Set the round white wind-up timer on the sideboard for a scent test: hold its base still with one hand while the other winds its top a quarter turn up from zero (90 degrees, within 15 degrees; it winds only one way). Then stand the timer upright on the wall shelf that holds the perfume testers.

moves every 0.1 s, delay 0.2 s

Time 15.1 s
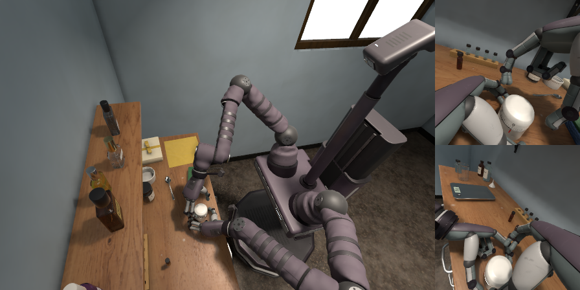C548 R494717350521597485441500419080t515494640i524590640m506589641r491532570l478532562e534634461 L495734349461557572588500547078t515504639i524411640m506411640r491468570l478468563e597665261

R501500501t500510500
R501502501t500505500i500495500m500495500 Li500505500m500505500
R501505501t500504500i500495500m500495500 Lt499496500i500505500m500505500
R501508500t500502500i500495500m500495500 Li500505500m500505500
R501510500 Lt500497500i500505500m500505500
R501512500m500498499 Lt500497500i500505500m500505500
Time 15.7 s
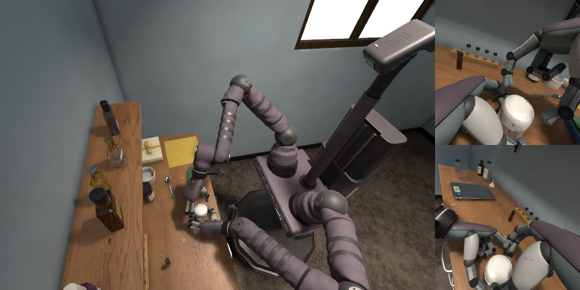C548 R494718350521597485441500419066t515502640i524583640m506583641r491532570l478532562e534634460 L495734349461557572588500547066t515499639i524418640m506417640r491468570l478468563e597665261

R501511501t500507500i500496500m500496499r500501498l500500498 Lt500497500i500505500m500505500
R501510501t499500500i500499500m500499500r500501500l500499500 Li500502500m500502500
R501507501m500501500r500500501l500500501 Lt501486500i499506499m500506498r500500497l500500497
R501505501 Lt501476498i499511498m500511497r500500496
R501503500t500499500i500501500m501502500 Lt501473497i499513497m500513496l500500497
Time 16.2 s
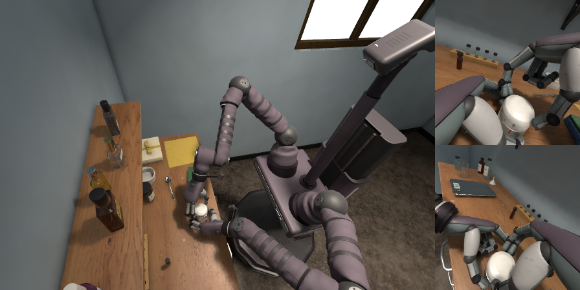C548 R494723350521597485441500419055t515507640i524578640m506577640r491533569l478532561e533635459 L495734349461557572588500547058t515496639i524423641m506422641r491468570l478468563e597665261

Lt501471496i499516497m500515496r500499496l500499497
Ll500499497
Lr500499497l500499497
R501499501m500500501 L502499501r500499497l500499497
Rt500506500i500495500m500496501
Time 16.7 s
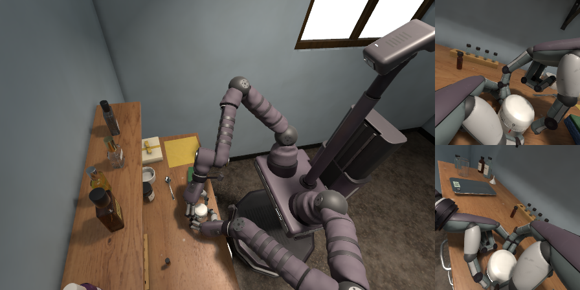C548 R495724350521597485441500419060t515504640i524579640m507580640r491532571l478532563e533635459 L495734349461557572588500548055t515494640i524424641m506423640r491467564l478467557e597665261

Rm500495500 Lr500499497l500499497
Rt500501500i500495500m500500499
Rt500505500i500498500m500497499r500500499l500500499 Lr500499497l500499498
Rt501517499i499494499m500492498r500500497l500500497
Rt502527497i499489498m499487497r500500496 Lr500499498l499499499
Rt502529496i499487497m499486496r500500496l500500497
